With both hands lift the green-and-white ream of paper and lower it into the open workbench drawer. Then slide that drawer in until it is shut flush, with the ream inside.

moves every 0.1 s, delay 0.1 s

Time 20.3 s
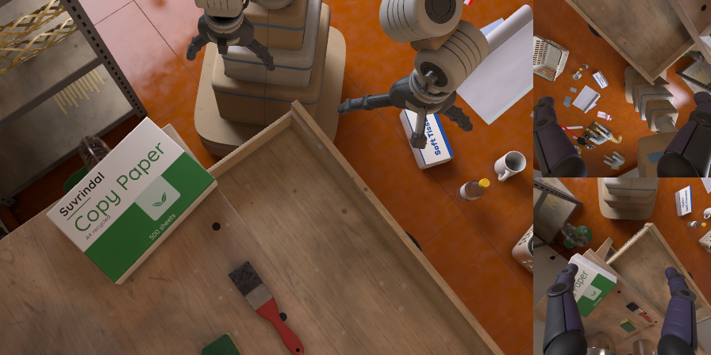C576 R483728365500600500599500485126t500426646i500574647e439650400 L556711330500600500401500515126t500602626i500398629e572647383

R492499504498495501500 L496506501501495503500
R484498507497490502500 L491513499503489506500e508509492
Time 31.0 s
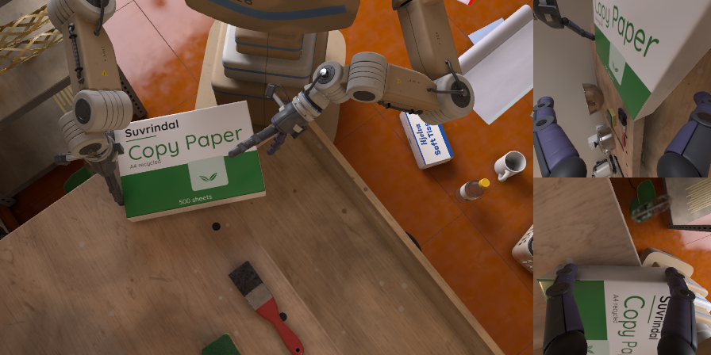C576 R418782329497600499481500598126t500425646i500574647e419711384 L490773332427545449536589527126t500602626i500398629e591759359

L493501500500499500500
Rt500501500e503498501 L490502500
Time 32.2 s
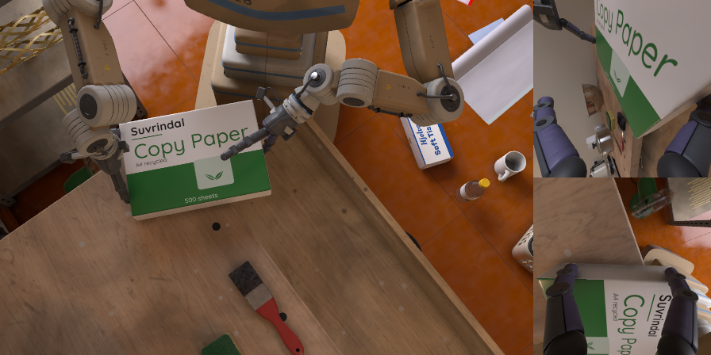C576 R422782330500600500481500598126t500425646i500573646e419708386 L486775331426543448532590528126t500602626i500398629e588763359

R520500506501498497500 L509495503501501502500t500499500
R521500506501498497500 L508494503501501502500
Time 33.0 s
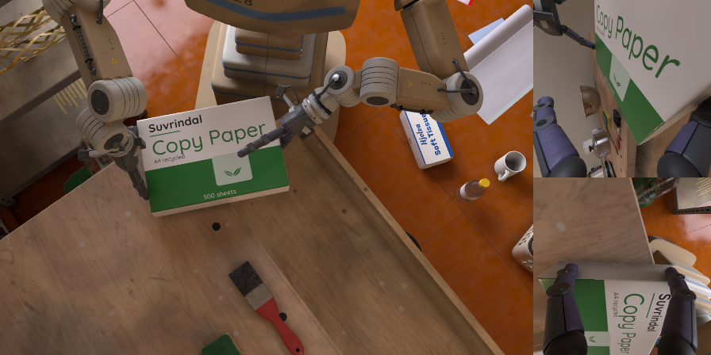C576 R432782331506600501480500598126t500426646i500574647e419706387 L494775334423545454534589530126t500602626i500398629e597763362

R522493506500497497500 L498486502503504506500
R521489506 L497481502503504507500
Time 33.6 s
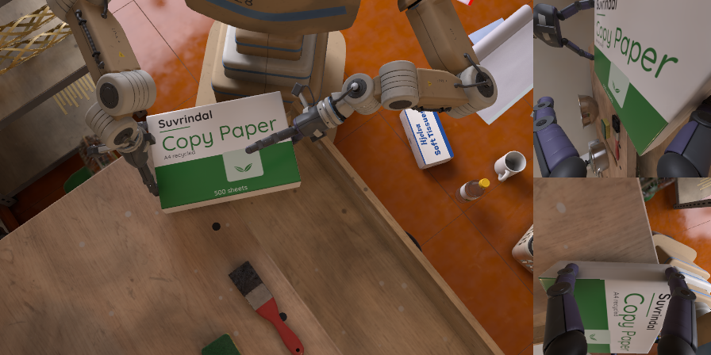C576 R437778333507600501480500598126t500426646i500574647e420705388 L498772335418547467538587531126t500603625i500398629e604761364

R514493504 L491485501501502507500
R512494504t500498499i500502499 L489486500501500507500
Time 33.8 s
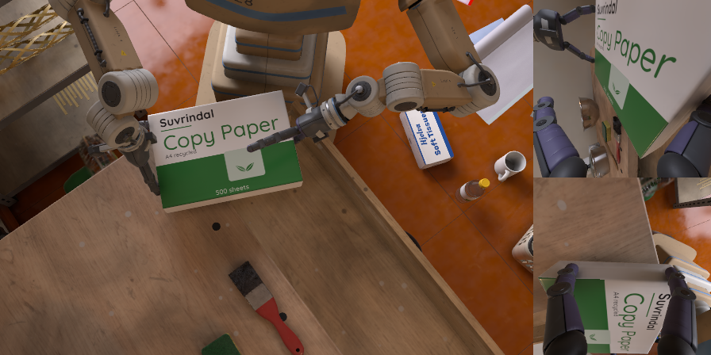C576 R438777333507600501480500598126t500426646i500574647e421704388 L499771336417547470538587531126t500603625i500398629e605761365

R511495504500497498500 Lt500497502
hold
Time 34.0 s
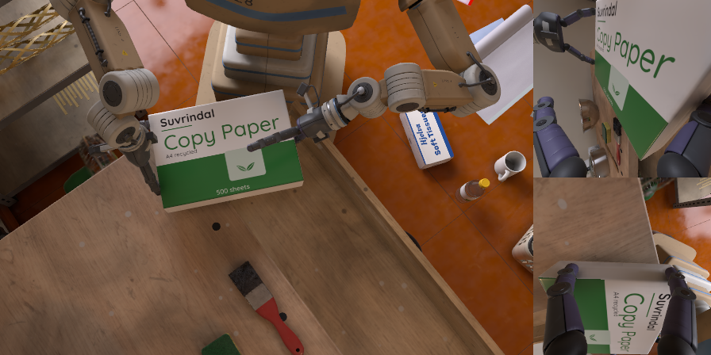C576 R438777333507600501480500598126t500426646i500574647e422704388 L499771336416547472538587531126t500602626i500398629e605760365

hold
R512495505500498497500 L490488498500499506500
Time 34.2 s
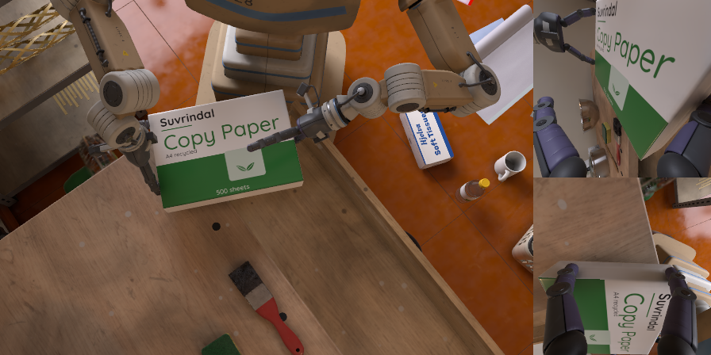C576 R438777333507600502480500598126t500426646i500574647e422704388 L499771336416547472538587531126t500602626i500398629e605760365

R514494506500500497500 L492486496499501506500t500497503
R516491507500503496500e501495503 L495484493499503506500
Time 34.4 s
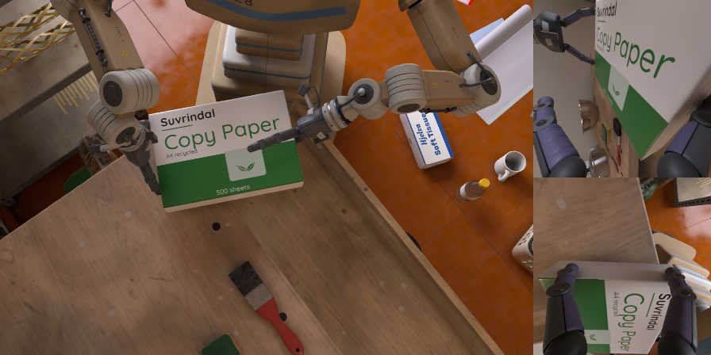C576 R438776333507600502481500598126t500426646i500574647e422704388 L499771336416547472539587531126t500602626i500398629e606760365

R519489509500505495500t500497499 L498483488499505507500
R524488511499508495500 L502481483498506507500
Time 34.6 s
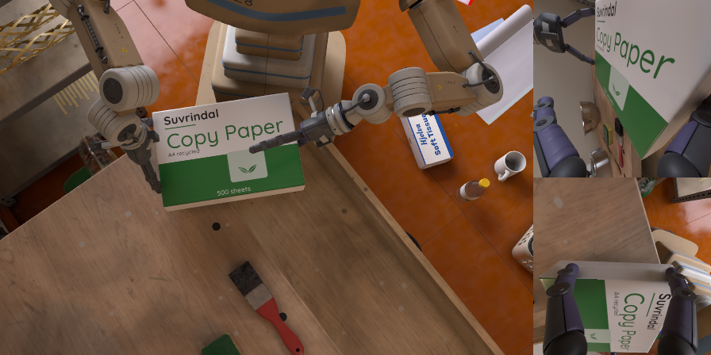C576 R440775334509600502486500599126t500426646i500574646e422703389 L501769334415547476540587528126t500603625i500398629e606760365

R528488512499511496500 L505481479498507507500t500495504
R530487512499512496500e500495504 L506480477498506508500
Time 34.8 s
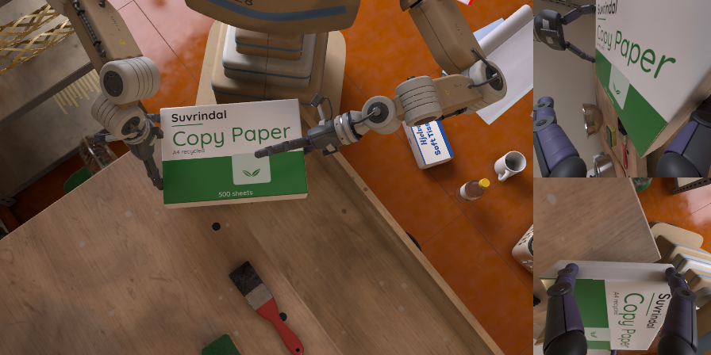C576 R443774336511599500495500600126t500426646i500574646e420702390 L504768330413546481541588524126t500603625i500398629e608759366

R531488511499513495500i500501500e501493505 L506481476498505509500
R533488511499513495500e502494504 L505481477498504509500t500494504
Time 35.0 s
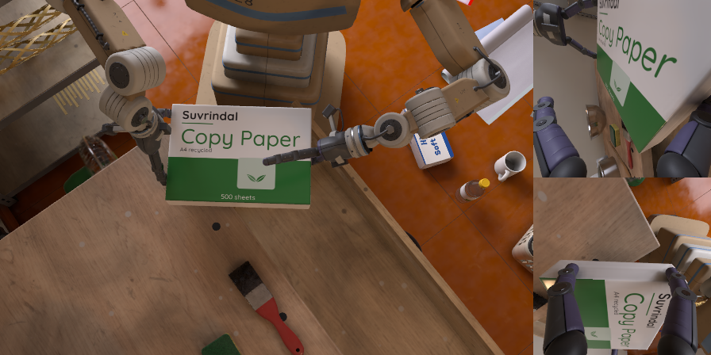C576 R448772338511599499507500600126t500426647i500574646e419700391 L508766324411544485541589520126t500603625i500398629e609757366

R533489510498513496500t500496498 L503482478497503510500
R535489510498513496500 L502482478497503510500
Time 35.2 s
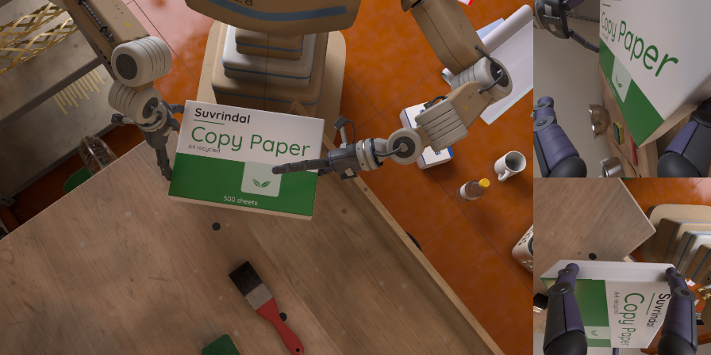C576 R453771340513599498519500598126t500427647i500575647e418699393 L512764319410542488539590517126t500603625i500398629e609755366

R535490509498513495500t500495498e508499499 L501484480497503510500t500494504
R537491508497513495500e510498500 L500485480497502510500
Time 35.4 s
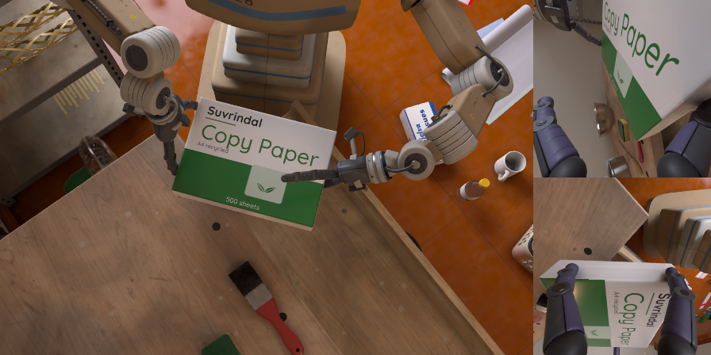C576 R458770342513599496530500595126t500426646i500574647e418698393 L516762313408538491537592512126t500602626i500398629e608753365

R538493506497513495500e512500498 L499488482498502510500
R539495505497514495500t500496498 L498489483497502511500t500494504
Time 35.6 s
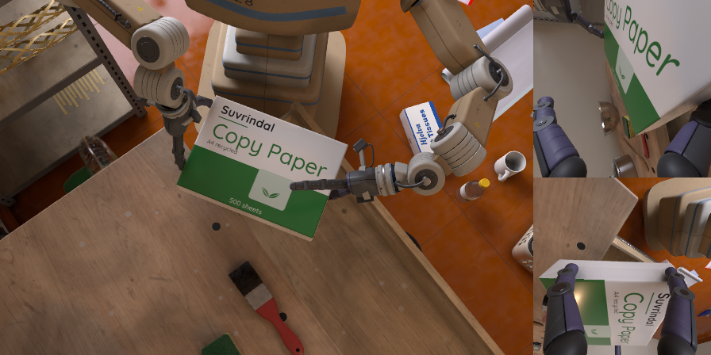C576 R464770344514599494540500592126t500426646i500574647e419698393 L519761308407535492534594507126t500602626i500398629e607750364

R539496504497514495500 L497491484497501511500
R499499502500500500500 L499498503500500500500
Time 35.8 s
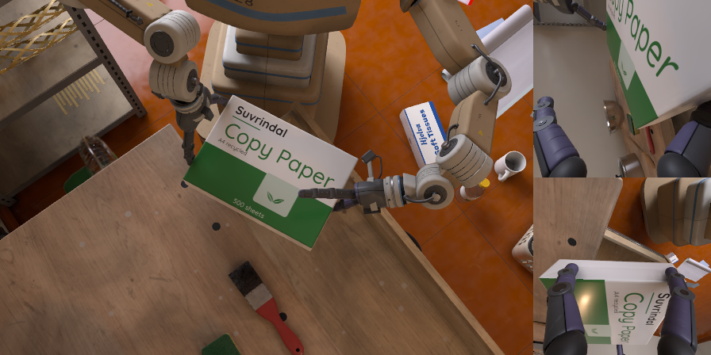C576 R470770346514599492551500586126t500426646i500574647e421698393 L521761303405531494531595502126t500602626i500398629e604748363

Rt500495498i500501499 Lt500494504
Lt500495504
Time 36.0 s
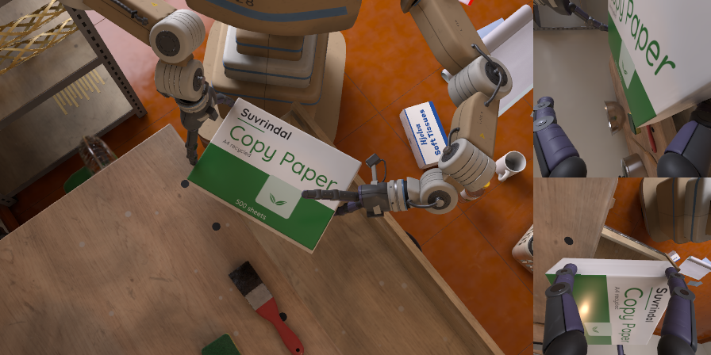C576 R471770345514599492551500586126t500424646i500574647e422698392 L522761303406532495533595499126t500601626i500398629e603745362

Rt500502501i500499500
hold
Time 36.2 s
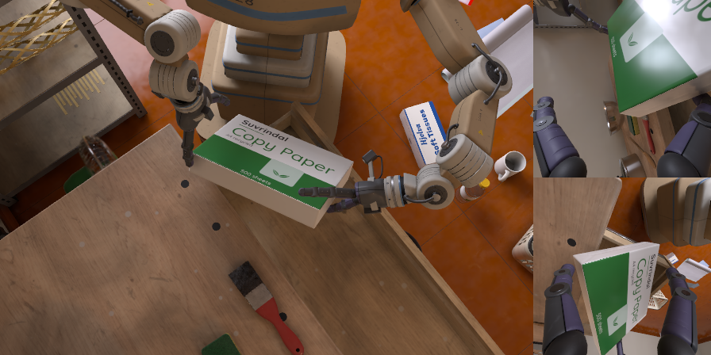C576 R469770345514599492548500587126t500421644i500575646e421698393 L521761305406533494533594501126t500600627i500398629e604747362

Rt500504501 Lt500501500
Rt500502501 Lt500504497
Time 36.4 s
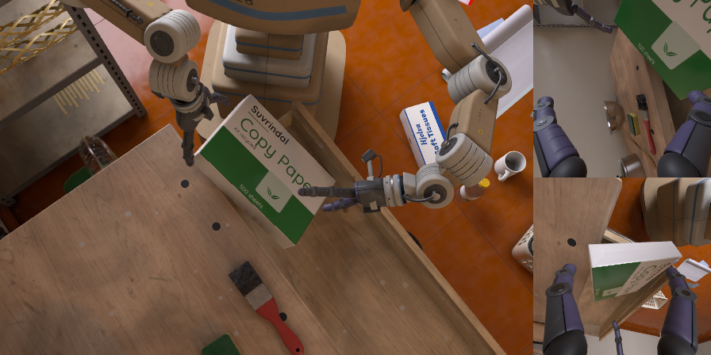C576 R468770345514599492548500587126t500424645i500574646e421698393 L521760305406532494532595502126t500596630i500398629e604747362

Lt500505497
hold
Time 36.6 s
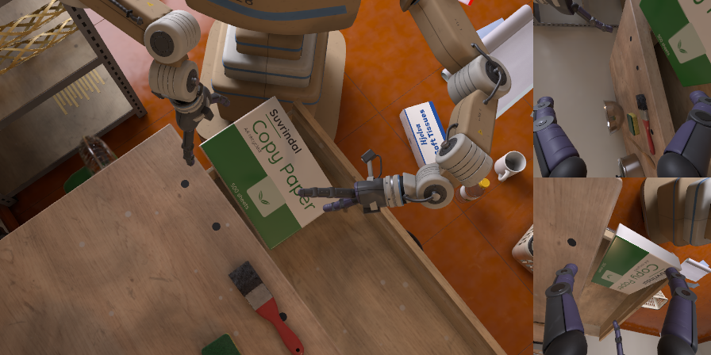C576 R469770345514599492548500587126t500425646i500574646e421698393 L521760305405532494532595503126t500598629i500398629e604747362

Lt500502499
R499499503 L499500501
R501504507499503500500 L498505497502498500500
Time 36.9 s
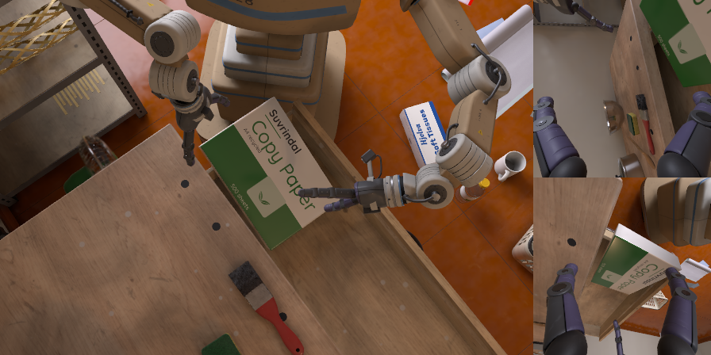C576 R469770345514599492548500587126t500425646i500574646e421698393 L521760305405532494532595503126t500601627i500398629e604747362

R502511514499507500500 L497513492504496501500
R504522525499512500500 L497525486507494503500
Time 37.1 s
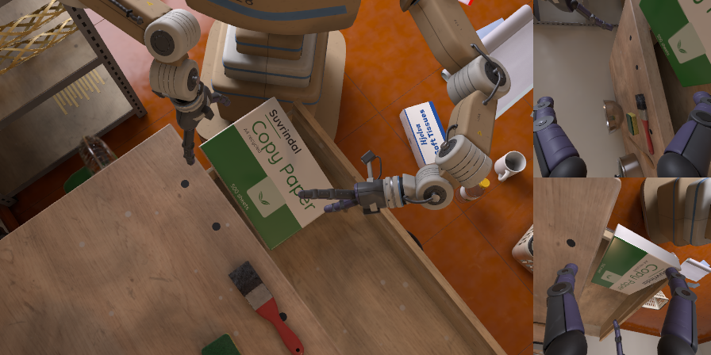C576 R469771346514599491550500587126t500425646i500574646e420699392 L521762304405532493532595505126t500602627i500398629e604748362

R505531534499516500500 L496535481510491504500
R506535537498517498500 L495539480512490504500
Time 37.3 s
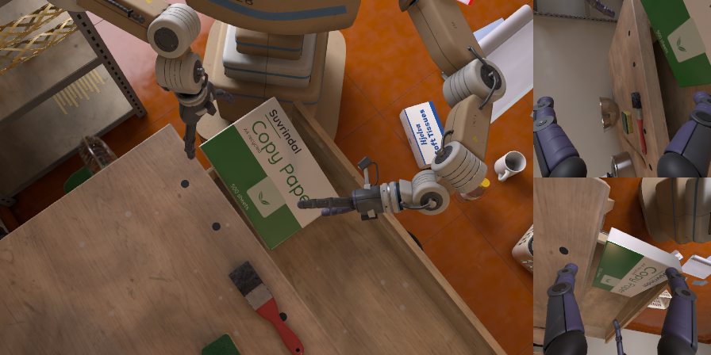C576 R470776351513599489557501582126t500425646i500574646e417701391 L520767301405530491529595511126t500602627i500398629e602751362

R506538537497518497500e491518491 L496541480512489504500
R508537531496517495500e498517490 L496538483510489503500
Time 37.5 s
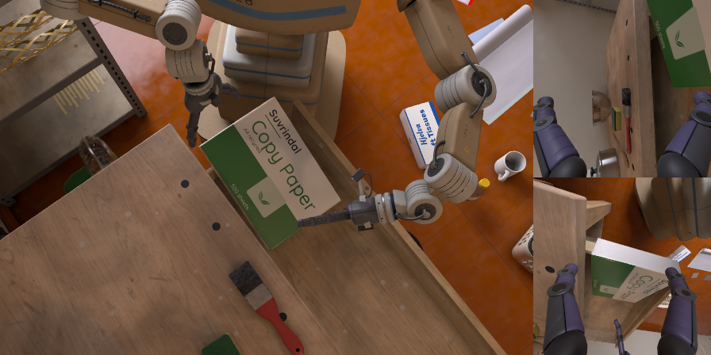C576 R471784359512598486567502574126t500425646i500574646e414705390 L519776296405528487525594522126t500602627i500398629e599755361

R511535524496514494500 L497534486509490503500
R510529514497509495500 L498527490508491502500
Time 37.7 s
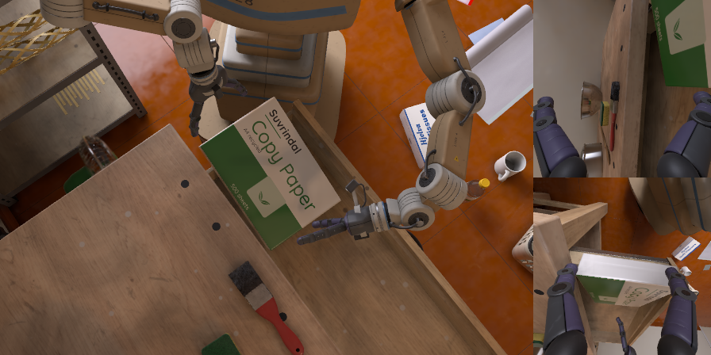C576 R473792365513597481576502565126t500425646i500574646e413708388 L518785291406527482521593531126t500602627i500398629e596760361

R507523506499505497500 L499523494508493501500
R505519500 L499520496509494501500
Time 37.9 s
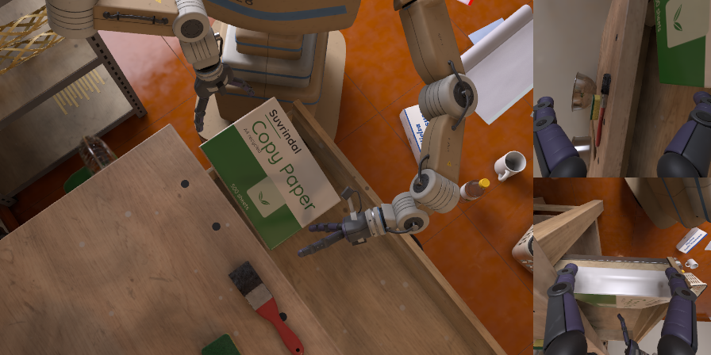C576 R476799368515596477581501559126t500425646i500574646e415712385 L518792288406527477517591538126t500602627i500398629e593763361

R504516497 L499518497509494501500
R503513495 L499516498508495500500
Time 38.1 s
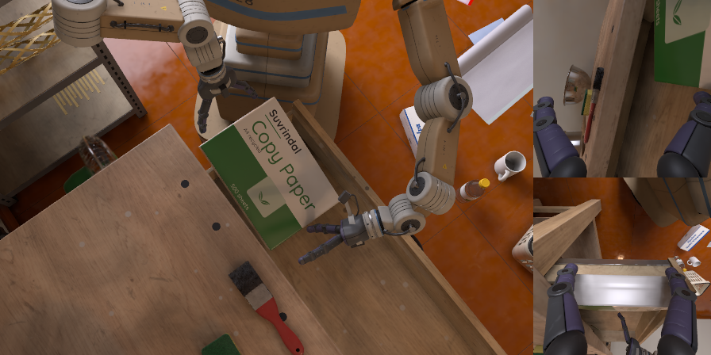C576 R477804368516596477582500557126t500425646i500574646e417715383 L518797287407527475514588545126t500602627i500398629e591765361

R502510495 L500513499507495500500
R501506497 L499508500505497500500
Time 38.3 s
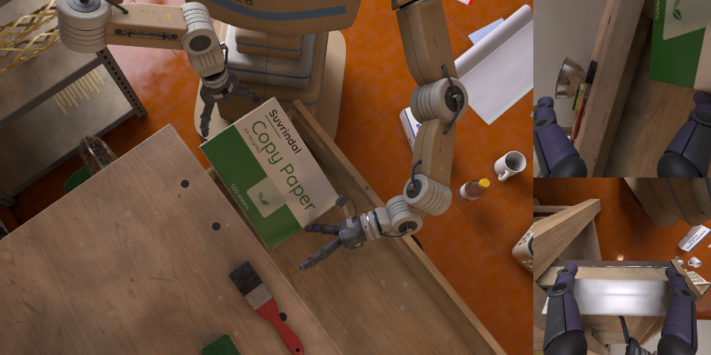C576 R478806367516596477582500557126t500425646i500574646e418718382 L518800286408528474512586550126t500602627i500398629e590766360

R501503499 L499504501503498500500
hold
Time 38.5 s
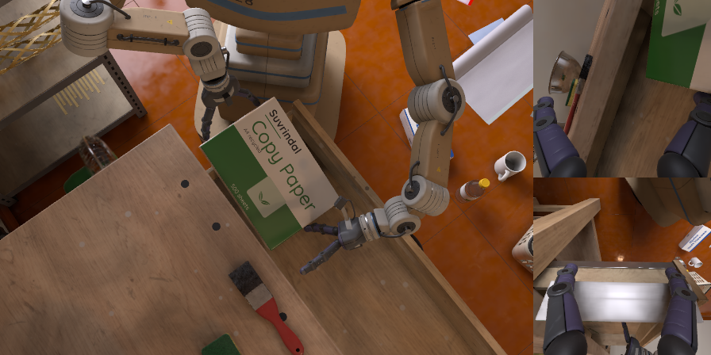C576 R478809366516596478582500557126t500425646i500574646e419720381 L518803286409530472510583555126t500602627i500398629e589767360

hold
hold
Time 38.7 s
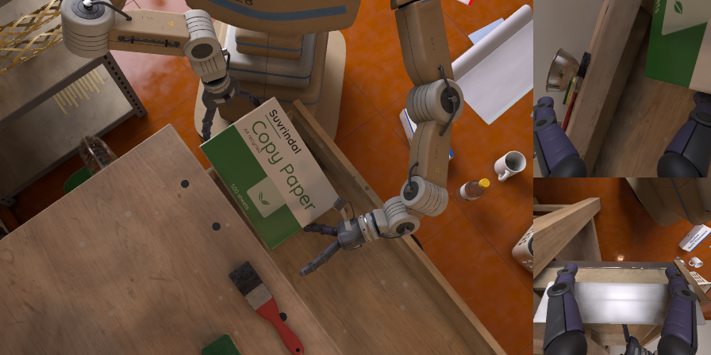C576 R478809366516596477582500557126t500425646i500574646e419720381 L518804285409530472510582556126t500602627i500398629e588767360

hold
L499498503
R499497502 L498498504
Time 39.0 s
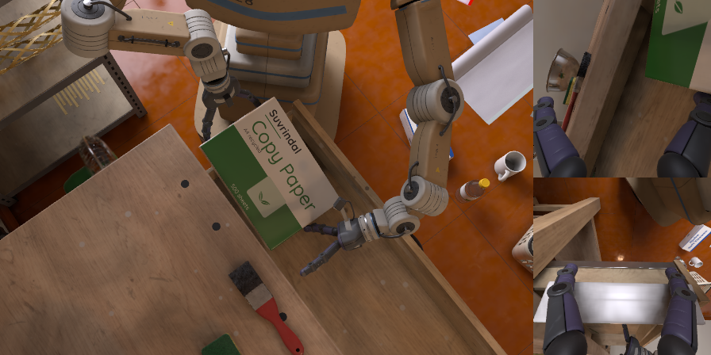C576 R478809366516596477582500557126t500425646i500574646e419720381 L518804285409530472510582556126t500602627i500398629e588767360

hold
L499497503
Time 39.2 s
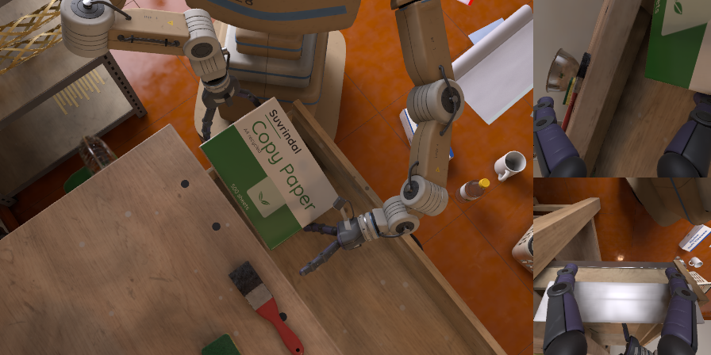C576 R478809366516596477582500557126t500425646i500574646e419720381 L518804286409530472510582556126t500602627i500398629e589768361

R499499501
hold
Lt500500499
R500499500 L499497504
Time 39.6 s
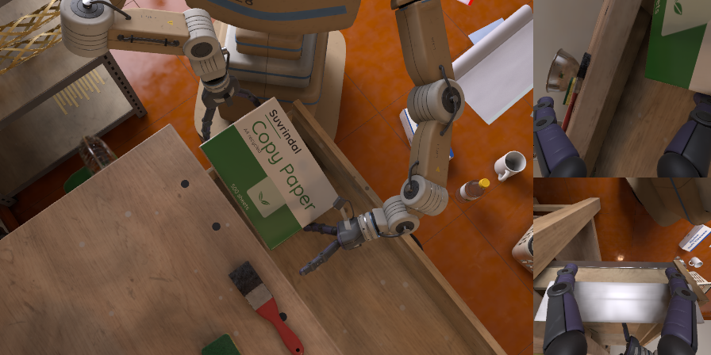C576 R478809366516596477582500557126t500425646i500574646e419720381 L518804286409530472510582556126t500602627i500398629e589768361

R502498499 L498497505
R503498498 L497496506501500501500
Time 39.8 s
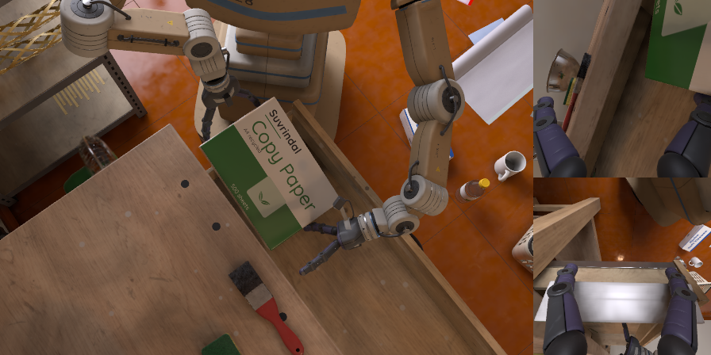C576 R478809366516596477582500557126t500425646i500574646e419720381 L518804286409530472510582556126t500602626i500398629e589768361

R503497497 L495495508502500501500
R502497497 L492494509504501502500
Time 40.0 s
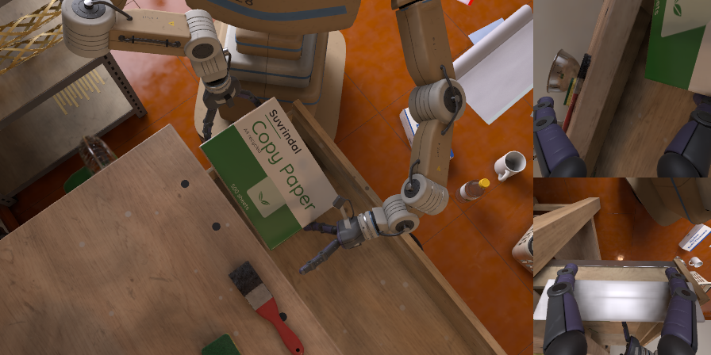C576 R479809365516596477582500557126t500425646i500574646e419720381 L518804286409530471510582556126t500601626i500398629e590769361

R502496498499500499500 L490492510506501503500
R503496497 L489491511507500504500
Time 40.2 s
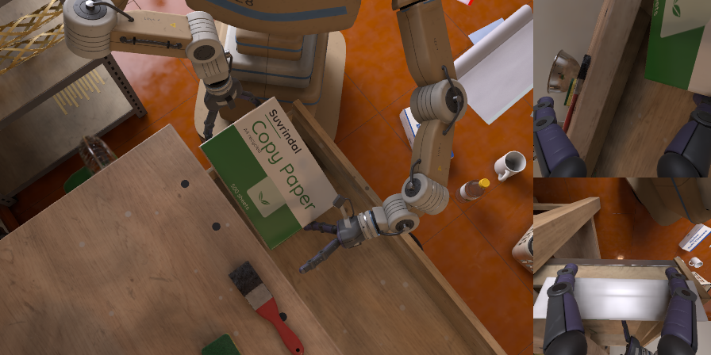C576 R480809364516596478582500558126t500425646i500574646e420720381 L518804286409530472510583555126t500601626i500398629e591769362

R504495495 L488489512509500505500
R505494494 L489487511510500506500
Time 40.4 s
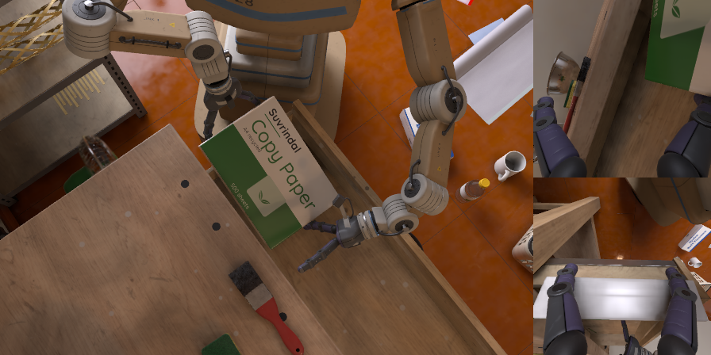C576 R479809365516596478581500558126t500425646i500574646e419720381 L517803287409530473511583555126t500602626i500398629e591769362

R506493492 L489485510510499507500
R507492491 L490485509510499508500
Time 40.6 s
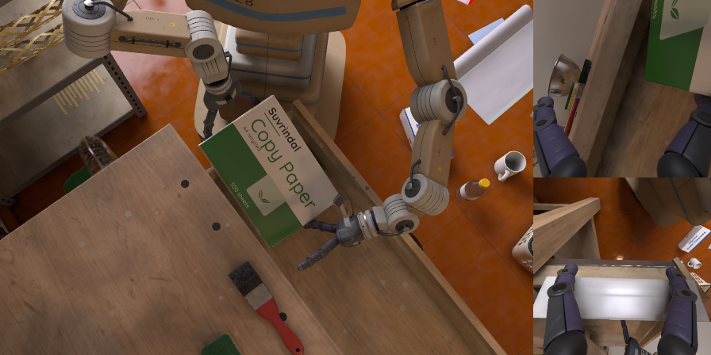C576 R479808365516596478581500558126t500425646i500575646e419719381 L517802288408529474512584554126t500602626i500398629e591768361

R507491491 L490483508t500499500
R507490491i500499501 L490482508511498508500
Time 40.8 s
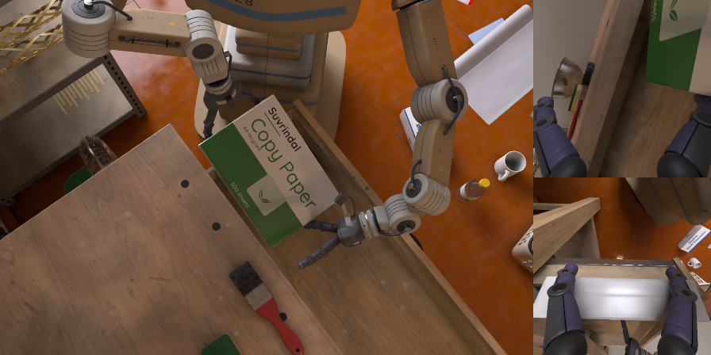C576 R479808365516596478581500558126t500425646i500575646e419719381 L517801288407527475511585552126t500602626i500398629e591767361

R507490491 L491482507
R507491491t500500499 L491484507512497508500
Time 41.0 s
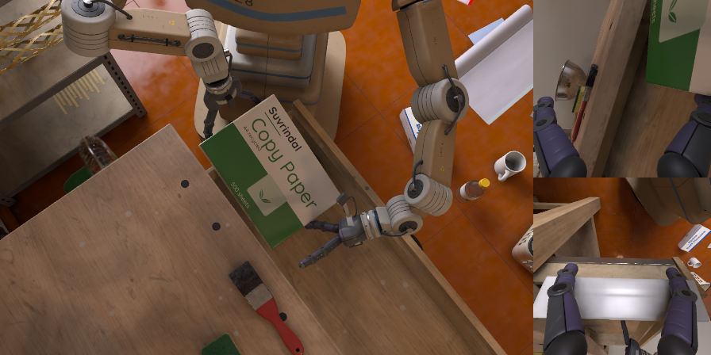C576 R480807364516596478581500558126t500425646i500575646e419718381 L518799288407527476511585551126t500602626i500398629e591767361

R499501502500500500500i500498501 L498501504500500500500t500498500
R498502503i500497501
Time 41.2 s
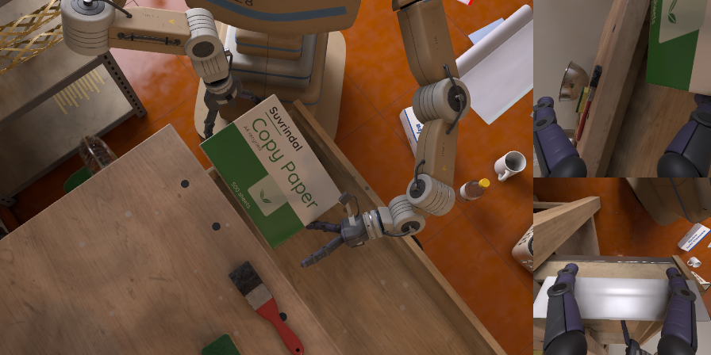C576 R480806364516596478581500558126t500426646i500575646e420718381 L518797288406525476510586549126t500602626i500398629e591766361

L498500501506496501500t500499500
Ri500499500
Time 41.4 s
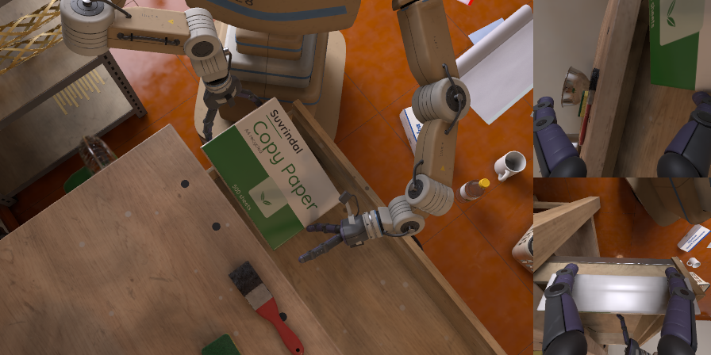C576 R479807365516596478581500559126t500426646i500574647e419719381 L518798288406526477514589544126t500600627i500398629e591765361

Lt500501499
L497498504t500502499
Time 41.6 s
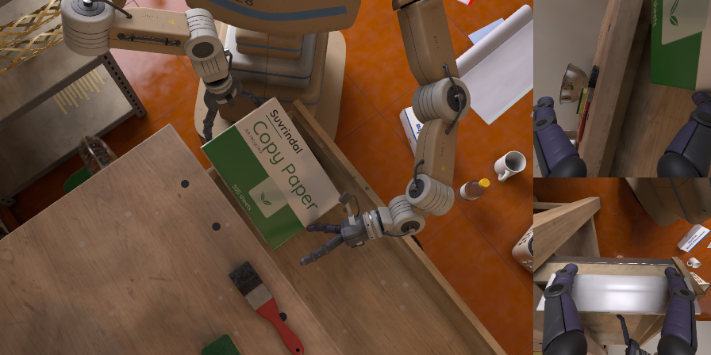C576 R480807365516596479581500559126t500426645i500573647e419719381 L519799288407527476513588546126t500600627i500398629e591766361

Rt500500501 L497498504503499501500
R499499502499500499500i500501500 L498498504501499500500
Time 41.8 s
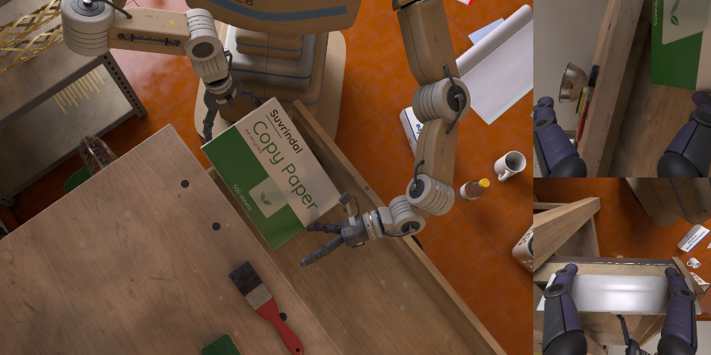C576 R480807365516596479581500559126t500426645i500573647e419719381 L519799288407527476513587547126t500600627i500398629e591766361

R499501502498500499500i500501500 L499500504499500499500
R499503502498500499500 L500503504499500499500t500502499
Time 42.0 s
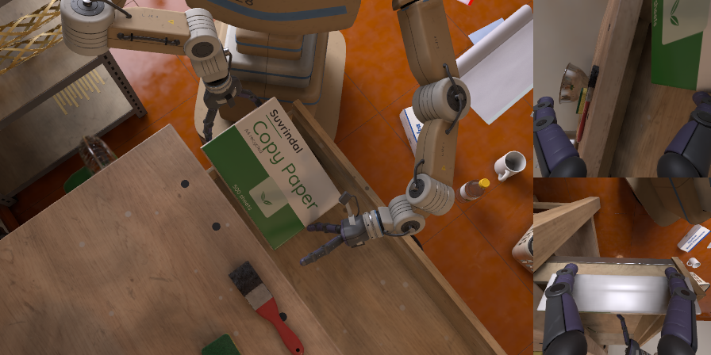C576 R479807365516596478581500559126t500426646i500573647e419719381 L519799288407527476514588546126t500601627i500398629e591766361

R500505502498500499500 L499507504499500499500
R500504500497501498500 L498507505500501500500
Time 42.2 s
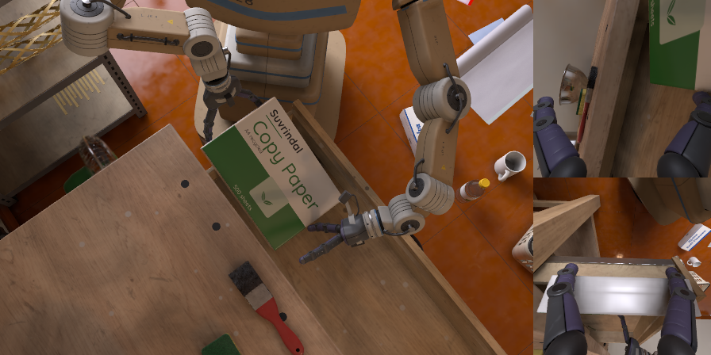C576 R479808365517596477581500559126t500426646i500574647e419719381 L519799288407528476515588544126t500601627i500398629e592766361

R501503499497500497500 L496504506501502500500
R502501498497500498500 L495501506502502501500t500499500
